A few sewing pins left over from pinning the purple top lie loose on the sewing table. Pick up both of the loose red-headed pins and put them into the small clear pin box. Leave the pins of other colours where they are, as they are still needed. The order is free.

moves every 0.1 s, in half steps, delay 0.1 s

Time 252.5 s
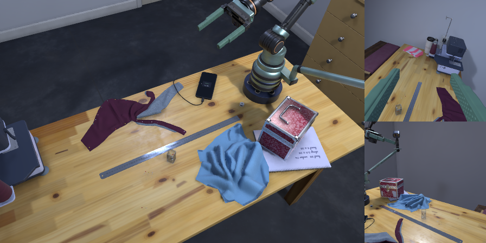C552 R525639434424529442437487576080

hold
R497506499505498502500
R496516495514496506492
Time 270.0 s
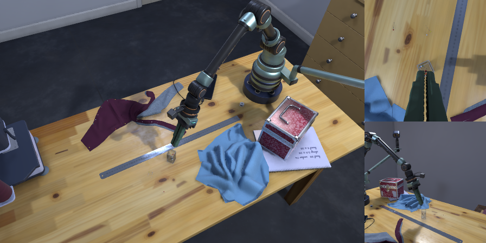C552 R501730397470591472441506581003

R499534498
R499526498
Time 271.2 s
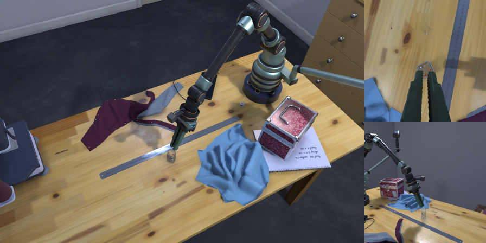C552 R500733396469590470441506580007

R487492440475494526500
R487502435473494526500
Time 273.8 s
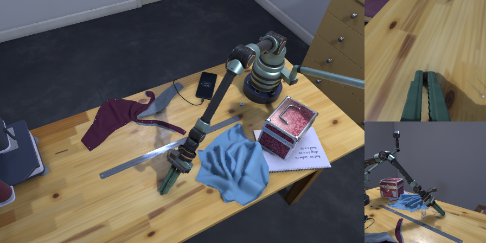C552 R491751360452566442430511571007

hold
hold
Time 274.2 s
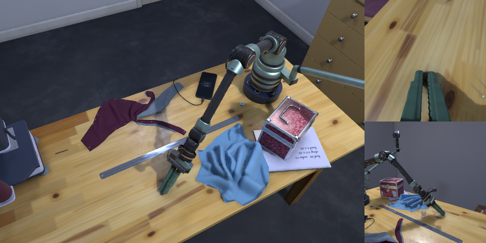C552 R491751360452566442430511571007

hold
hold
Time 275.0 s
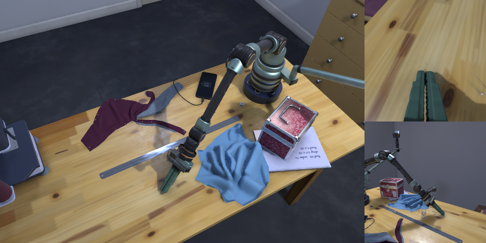C552 R492750361453568444431511571003

R511432541520508477500
R513422554524512471500
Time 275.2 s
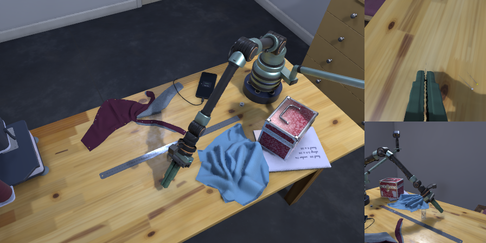C552 R493744365456574449433512574003

R515428559526516467500
R518444565529516464500
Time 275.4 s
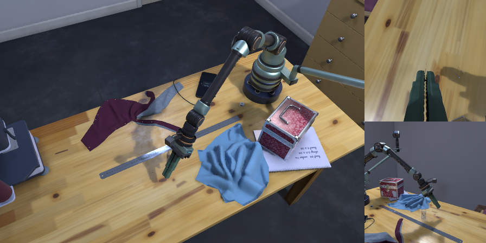C552 R494736371463582457438512578003

R518462569531518463500
R518482569531520463500
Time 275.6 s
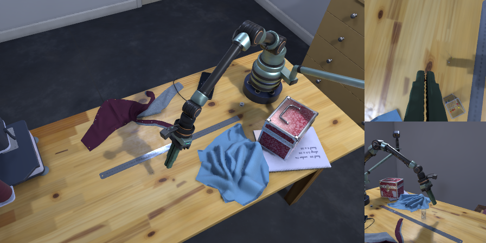C552 R496731378472591469445511583003

R520496568532520465500
R520504564529518468500
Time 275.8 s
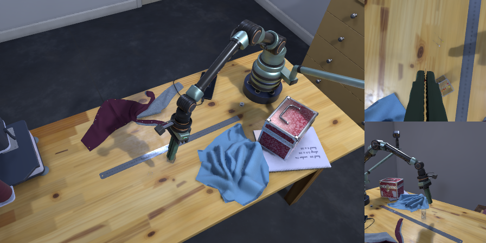C552 R498729385482597481452508587003

R517506554525514473500
R511504541519510480500
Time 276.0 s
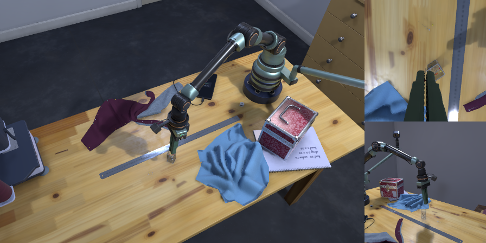C552 R500729391492599492458504591003

R506502526512508488500
R503502512505504493500
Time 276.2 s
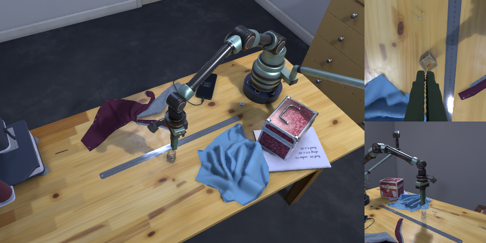C552 R501730395498600498461501592003

hold
hold
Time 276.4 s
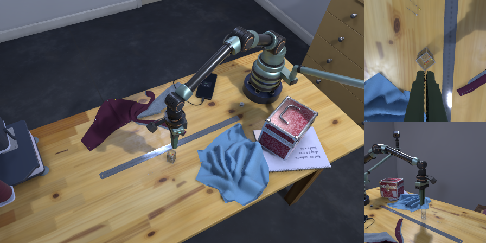C552 R501730396500600500463500593003

hold
R497508499
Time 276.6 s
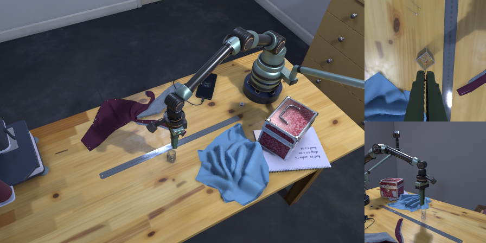C552 R501730396500600500463500593003

R494520496
R491530495
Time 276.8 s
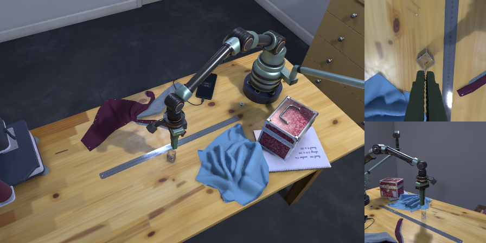C552 R501731396500600500462500593003

R491534495
R492526497
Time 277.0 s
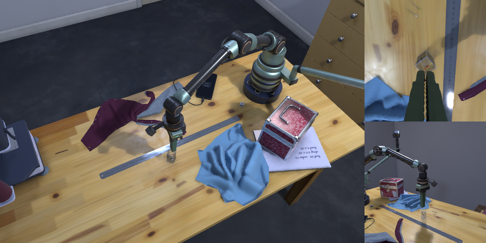C552 R500735395500600500462500593003

R495516498500502500506
hold
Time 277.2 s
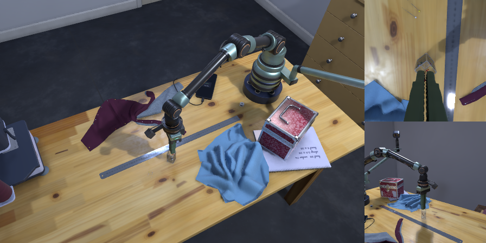C552 R499737395500600500462500593003

R500502500
hold
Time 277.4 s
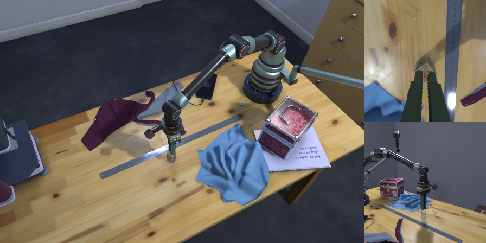C552 R499738395500600500463500593007

hold
hold
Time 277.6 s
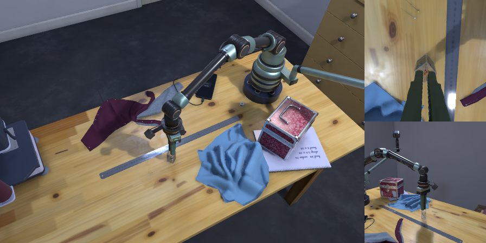C552 R499738395500600500463500593007

R500484500
R500468500498500501511
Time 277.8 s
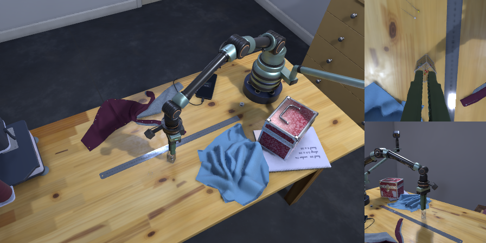C552 R499737395500600500463500593007

R504456505491500509500
R511452510484500517500
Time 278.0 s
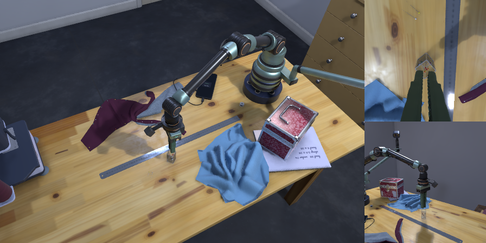C552 R499733395499600499463501593007

R517452516480500523525
R520460519477500527500
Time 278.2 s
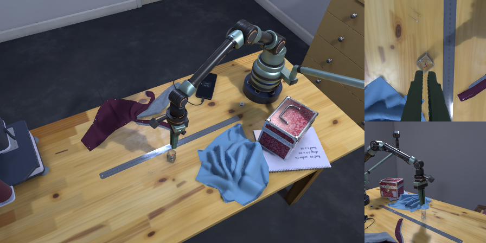C552 R500728396491599492463504593007

R523466520474500528539
R527468523471500532500
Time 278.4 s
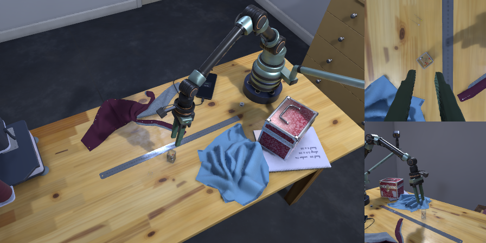C552 R503724398482597483462509592043

R528466526470500534510
R526470525471500532500
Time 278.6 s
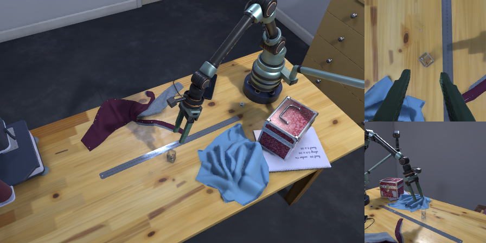C552 R505720401470591472461515591056

R524474522474500528504
R519482515481500520500
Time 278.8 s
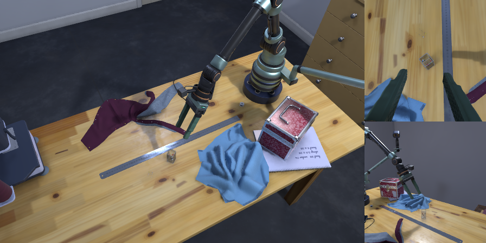C552 R508717404460583462459521589060

R511488510488500512500
R505494506495500507500
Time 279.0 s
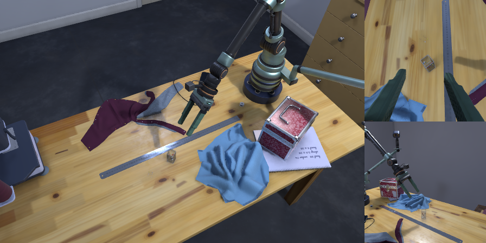C552 R510716405455578457457524587060

hold
hold
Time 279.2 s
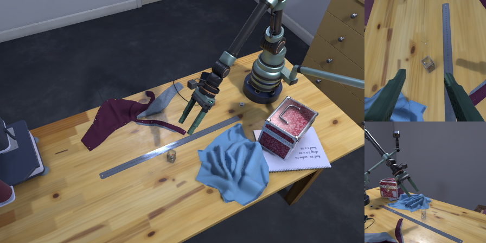C552 R510715406453576455457524587060

hold
hold
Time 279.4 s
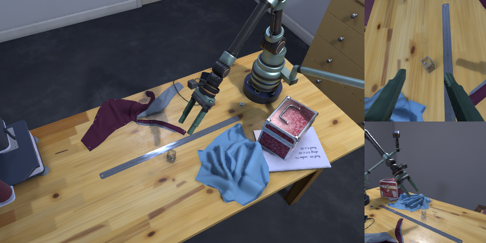C552 R510715406453576455457524587060

hold
hold
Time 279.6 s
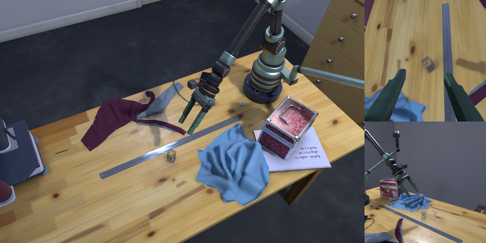C552 R510715406453576455457524587060

hold
hold
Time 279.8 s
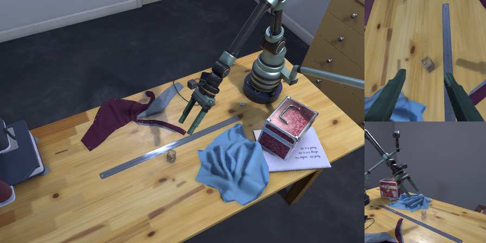C552 R510715406453576456457524587060

hold
hold
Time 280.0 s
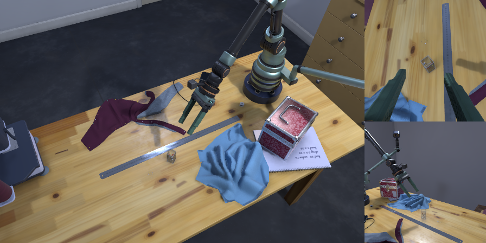C552 R510715406453576456457524587060

hold
hold
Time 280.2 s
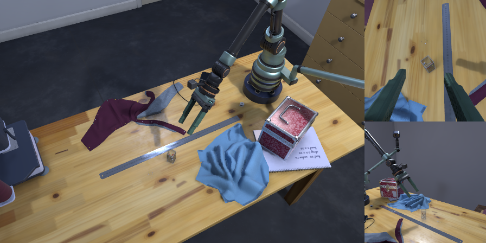C552 R510715406453576456457524587060

hold
hold
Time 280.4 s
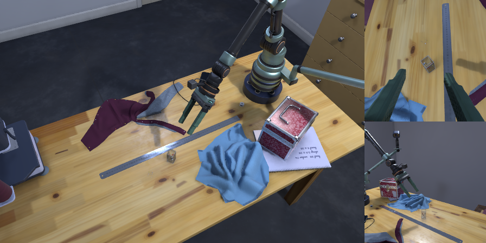C552 R510715406453576456457524587060

hold
hold
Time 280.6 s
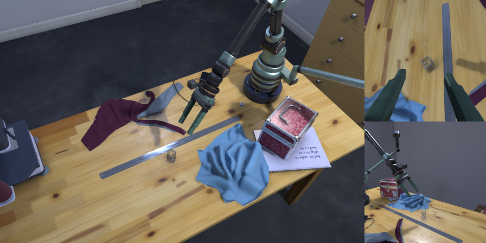C552 R510715406453576456457524587060

done
